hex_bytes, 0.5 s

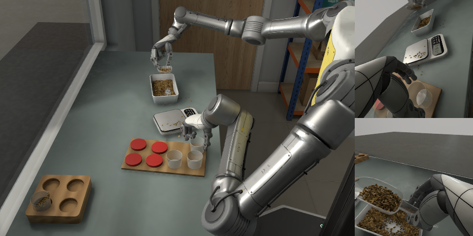R -65 756 1374, 7 84 -54, -99 1 -11, 15, tips 16 35 134, 26 66 135, 7 66 135, -11 47 60. L 72 807 914, 1 100 0, 72 0 -69, 66, tips 12 -10 134, 26 -92 135, 7 -92 135, -11 -44 71. Base. Camera 863, 0 61 79, 100 0 0

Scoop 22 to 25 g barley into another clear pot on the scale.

800800800800800800FEE8008008008008008008008008008008008007FE7FC8598008008006DB8037C7800800834800801837800800800800800800800
